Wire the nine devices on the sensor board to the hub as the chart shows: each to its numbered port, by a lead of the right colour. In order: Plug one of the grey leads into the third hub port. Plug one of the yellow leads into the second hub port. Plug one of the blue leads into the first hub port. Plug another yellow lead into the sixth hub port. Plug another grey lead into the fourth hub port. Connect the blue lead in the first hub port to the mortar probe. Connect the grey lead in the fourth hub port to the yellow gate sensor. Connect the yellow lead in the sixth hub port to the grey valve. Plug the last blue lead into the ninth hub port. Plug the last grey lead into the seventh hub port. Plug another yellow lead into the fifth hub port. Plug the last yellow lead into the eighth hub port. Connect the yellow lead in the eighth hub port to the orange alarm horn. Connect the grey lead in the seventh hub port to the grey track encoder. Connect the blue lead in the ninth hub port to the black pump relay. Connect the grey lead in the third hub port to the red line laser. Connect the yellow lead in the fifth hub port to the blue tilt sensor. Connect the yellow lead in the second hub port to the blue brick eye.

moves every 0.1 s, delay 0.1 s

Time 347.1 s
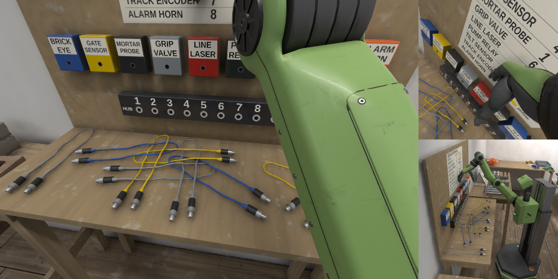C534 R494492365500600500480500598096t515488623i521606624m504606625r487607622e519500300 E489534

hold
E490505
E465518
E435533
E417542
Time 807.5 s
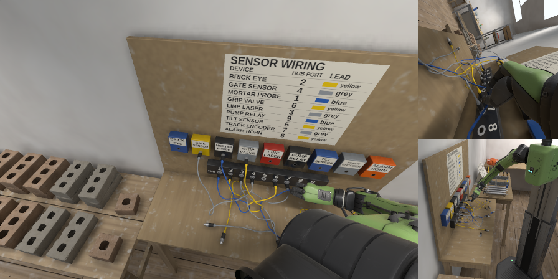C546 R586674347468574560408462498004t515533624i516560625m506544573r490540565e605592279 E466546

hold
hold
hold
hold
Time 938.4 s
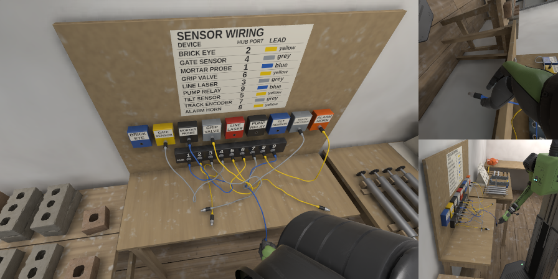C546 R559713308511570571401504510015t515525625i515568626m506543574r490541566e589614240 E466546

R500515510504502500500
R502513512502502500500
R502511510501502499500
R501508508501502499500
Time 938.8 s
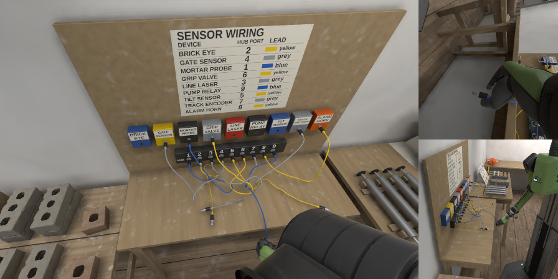C546 R559719312513566574401504513015t515525625i515568626m506543574r490541566e583620244 E466546

hold
R500501501
hold
hold
Rt500506500i501495500
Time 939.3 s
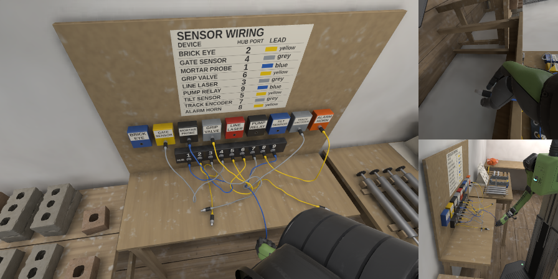C546 R560720314514566574401504514015t515525625i515568626m506543574r490541566e582621245 E466546

Ri501494500
Rt500506500i501494500
Rt500506500i501494500
Rt499506500i500494500
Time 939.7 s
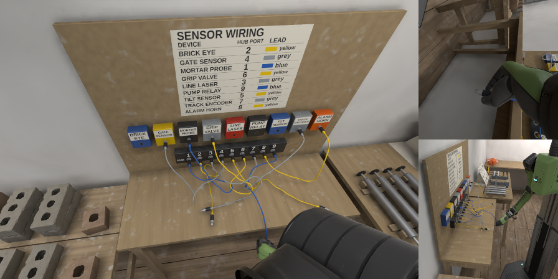C546 R560720314514566574401504515005t515532625i516561626m506543574r490541566e582621245 E466546

Rt500502499i500498499
Rt501511496i501488496m500500499r500500499
Rt503522491i504479491m500500497r500500497
R500499500500500500500t503529487i505473487
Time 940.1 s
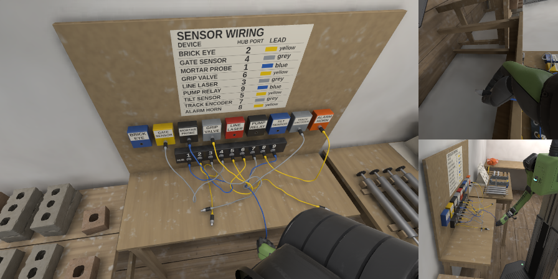C546 R560720314514566574401504514003t515533625i516559626m506543573r490541566e582621245 E466546

R500495500m500500497r500500497
R500491500499499500500t504527488i504473487m500500497r500500497
R500488500499498500500m500500497
R500487500499498501500m500500497r500500497
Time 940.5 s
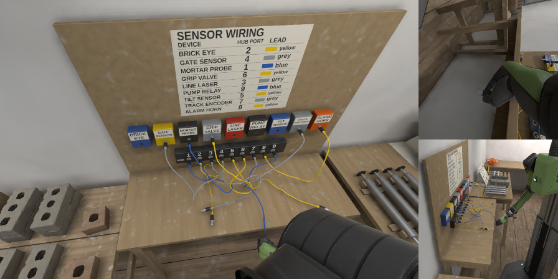C546 R560718314513566574401504513001t514535624i516559625m506543569r490541561e584619245 E466546

R500487500499498501500
R500490500m500500497r500501497
R500494500
R500497500500500500500m500500497r500501498
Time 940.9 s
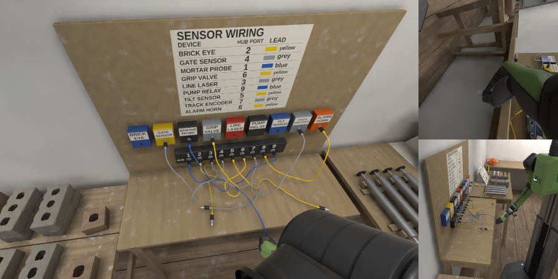C546 R560713314510568573401504511001t514535624i516559625m506544566r490541558e589615244 E466546

R500499500500500500500
Rm500501498r500501498
hold
hold
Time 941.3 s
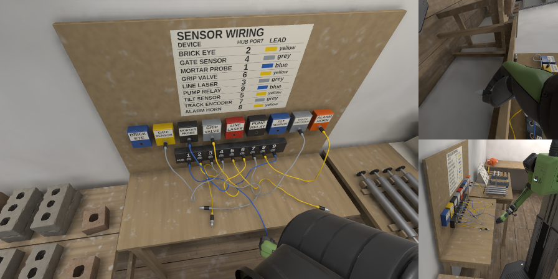C546 R560713314510568573401504510002t514535624i516559625m506544564r490542556e589614244 E466546

hold
hold
hold
hold
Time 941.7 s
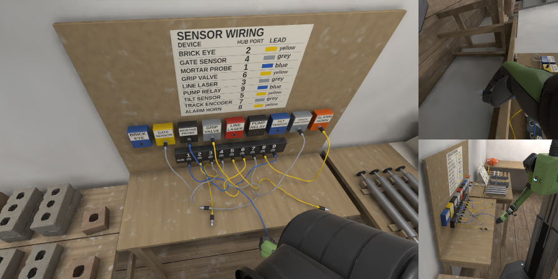C546 R560713314510568573401504510002t514535624i516559625m506545563r490543556e589615244 E466546

hold
hold
hold
hold
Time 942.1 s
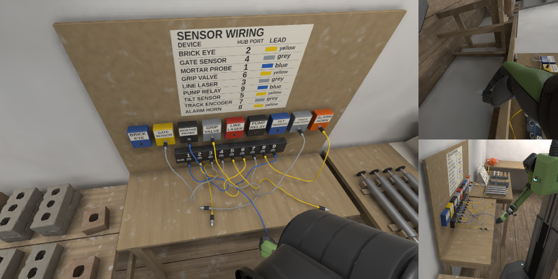C546 R560713314510568573401504511002t514535624i516559625m506545563r490543556e589615244 E466546

hold
hold
hold
hold
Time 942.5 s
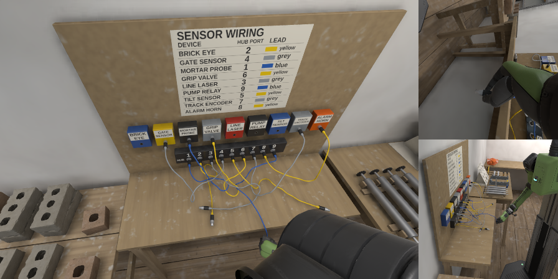C546 R560713314510568573401504511002t514535624i516559625m506545563r490543556e589615244 E466546

hold
hold
Rt506527488r500501500
hold
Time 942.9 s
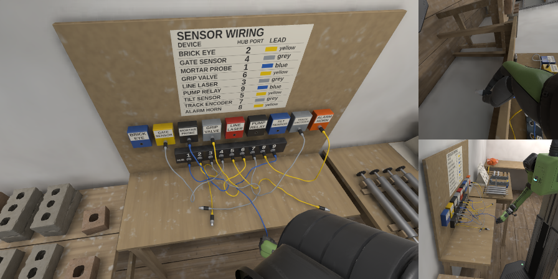C546 R560713314510568573401504511002t515535624i516559625m506545563r490543555e589615244 E466546

hold
hold
hold
hold
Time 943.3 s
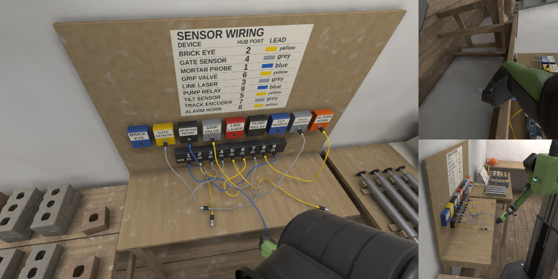C546 R560713314510568573401504511002t516535624i516559625m506545563r490544555e589615244 E466546

hold
hold
R498493496497501502500
R495486491493502504500t504533485i507468483
R492479489489504506500t504534484i507467482
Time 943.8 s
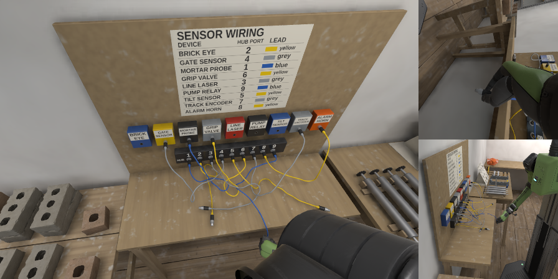C546 R559711313510570570401502511002t516535624i516559625m506545563r490544555e591613243 E466546

R489474490486505507500t504534483i507466481
R487472492485507507500
R486472496485508507500
R485473502486509507500
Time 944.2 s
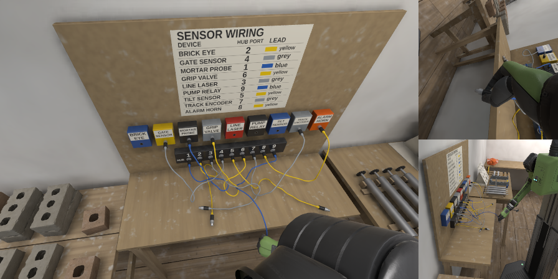C546 R554701308508584553402496521002t516535624i516559625m506545563r490544555e599604243 E466546

R484473507487510506500
R484475512487511506500
R485477516488513505500
R488480517489514504500
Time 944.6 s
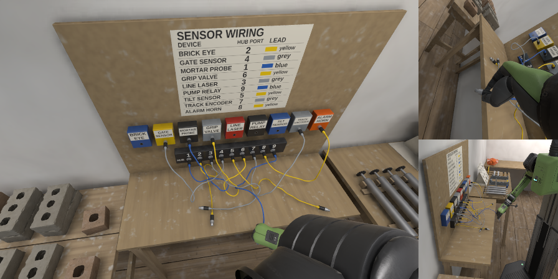C546 R547690311507594534407493537002t516535624i516559625m506545563r490544555e606596252 E466546

R490482516491515504500
R491484517492516504500
R491484520494517504500
R492485522495517504500
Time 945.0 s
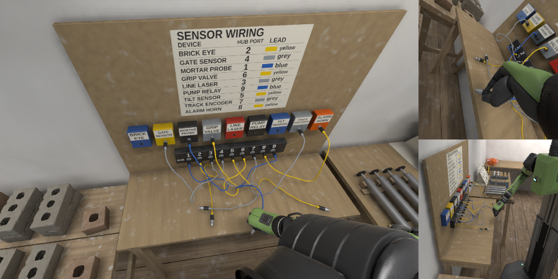C546 R543682318507598519419495558002t516535624i516559625m506545563r490544555e608592262 E466546

R494486521496517503500
R495487521497518503500
R496487521498518504500
R496486521499518504500
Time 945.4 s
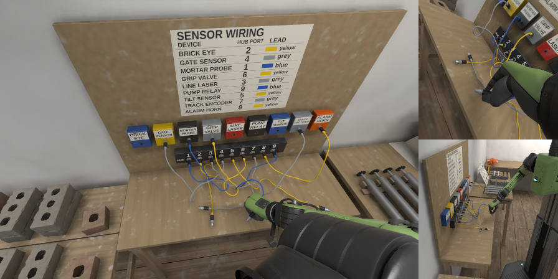C546 R541676327506599511437495578002t516535624i516559625m506545563r490544555e608591270 E466546

R498487521499518504500
R499487520500518504500
R499487520501518504500
R500487519501518504500
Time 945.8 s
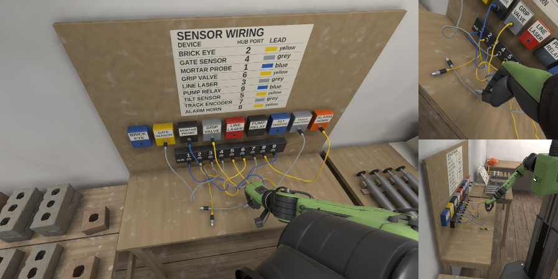C546 R540670336502600508461494592002t516535624i516559625m506545563r490544555e607591276 E466546

R501488519501518504500
R501488519502518504500
R501487519502517504500
R502487519503517504500
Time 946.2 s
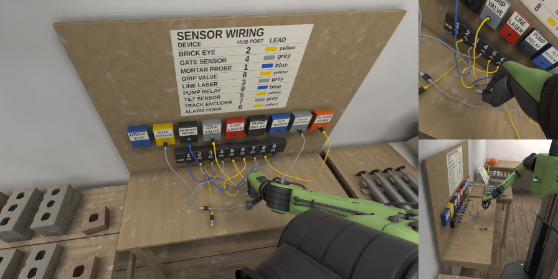C546 R540665344498600509488491599002t516535624i516559625m506545563r490544555e605593279 E466546

R504487519503518505500
R504487518503518505500
R504487518504517504500
R503487517504517505500
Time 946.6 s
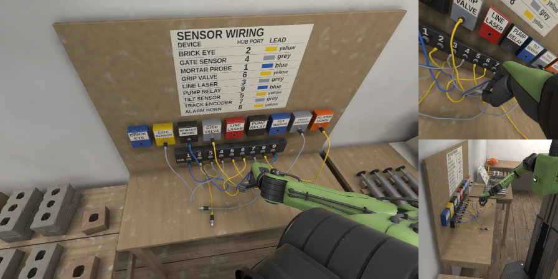C546 R542660352494599514515487598002t516535624i516559625m506545563r490544555e603595282 E466546

R504486517504517505500
R505486517504517505500
R505487516504517505500
R505487516504518505500
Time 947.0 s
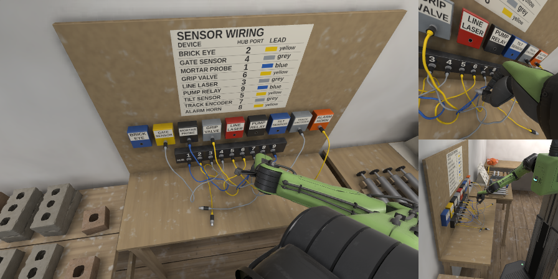C546 R543654359491597522541484590002t516535624i516559625m506545563r490544555e600598285 E466546

R506487516504518505500
R506487515504517505500
R506487515504517505500
R506488514504517505500t503534484
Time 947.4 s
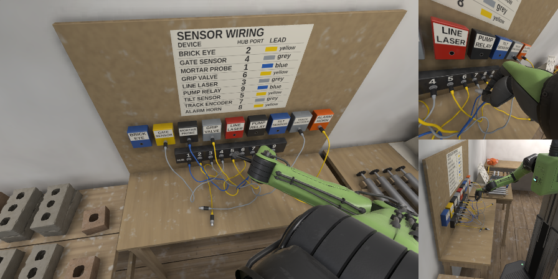C546 R546648367490595531567484573002t516535624i516559625m506545563r490544555e594604289 E466546

R506488513504517506500
R506488513504517506500
R506488513504517506500
R506489512504517506500
